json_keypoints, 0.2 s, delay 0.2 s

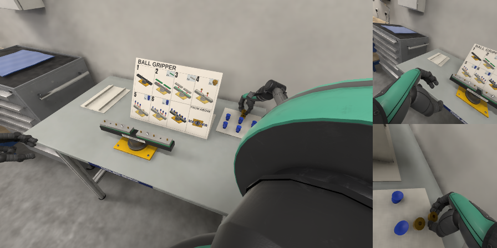R 349 -737 30, -1 1 -100, 93 -36 -2, 19, tips 15 29 124, 24 63 125, 6 63 125, -9 40 61, -21 40 55. L 588 93 183, -15 -75 -64, -98 20 0, 40, tips 15 -19 124, 24 -75 125, 7 -74 125, -10 -40 66, -22 -39 59. Base. Head -42 43. Camera 73 -56 568, 53 -49 -70, -67 -74 2
{"right": {"points": [350.8, -737.7, 150.1, 330.8, -729.7, 30.4, 367.4, -744.0, 29.8], "thumb": [15.3, 29.0, 124.2], "index": [23.9, 63.3, 125.5], "middle": [6.4, 63.1, 125.1], "ring": [-9.5, 40.0, 60.9], "little": [-20.8, 40.0, 55.0]}, "left": {"points": [606.2, 183.4, 260.1, 558.4, 99.2, 183.0, 617.4, 87.3, 182.9], "thumb": [14.9, -19.3, 124.1], "index": [24.1, -74.7, 125.4], "middle": [6.7, -74.2, 125.0], "ring": [-9.6, -40.2, 66.1], "little": [-21.5, -39.3, 59.3]}, "base": [0.0, 0.0, 0.000], "head": [-0.733, 0.751]}

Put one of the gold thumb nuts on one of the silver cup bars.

{"right": {"points": [350.9, -737.8, 167.7, 337.9, -732.5, 47.9, 360.5, -741.3, 47.5], "thumb": [16.7, 40.0, 121.5], "index": [22.8, 57.4, 123.6], "middle": [6.2, 57.5, 123.1], "ring": [-9.5, 40.9, 57.1], "little": [-21.1, 40.8, 52.4]}, "left": {"points": [606.3, 183.4, 260.2, 558.5, 99.2, 183.1, 617.6, 87.3, 183.0], "thumb": [15.1, -19.7, 124.2], "index": [24.1, -74.4, 125.4], "middle": [6.7, -73.8, 125.0], "ring": [-9.6, -40.2, 66.2], "little": [-21.4, -39.3, 59.4]}, "base": [0.0, -0.1, 0.000], "head": [-0.730, 0.750]}
